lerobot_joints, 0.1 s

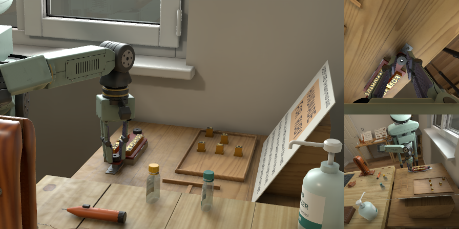R joints 86 109 -69 138 -63 89 122, 512 -57 44, 0 0 -100, -92 -39 0, 24. Torso joints 574. Base. Camera 635 -1395 585, 1 95 -31, 100 0 4
{"j1.pos": 86.3, "j2.pos": 108.8, "j3.pos": -69.3, "j4.pos": 138.4, "j5.pos": -62.5, "j6.pos": 89.1, "j7.pos": 122.2, "grip.pos": 20, "t1.pos": 574.3, "forward.pos": 0.0, "left.pos": 0.0, "turn_left.pos": 0.0}

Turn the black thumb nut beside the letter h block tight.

{"j1.pos": 87.7, "j2.pos": 111.2, "j3.pos": -69.9, "j4.pos": 138.5, "j5.pos": -61.5, "j6.pos": 86.4, "j7.pos": 150.3, "grip.pos": 28, "t1.pos": 574.6, "forward.pos": 0.0, "left.pos": 0.1, "turn_left.pos": 0.0}
